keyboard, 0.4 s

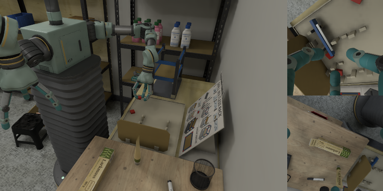R -344 364 444, 0 100 0, 39 0 92, 142, tips 0 -82 147, 71 41 147, -71 41 147. L 5 598 857, -18 94 -29, 25 33 91, 40, tips 0 29 147, 24 -14 147, -24 -14 147. Base. Camera 781, 2 57 82, 100 -3 0

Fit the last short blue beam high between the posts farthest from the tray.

L> a30 f67 s59 l4
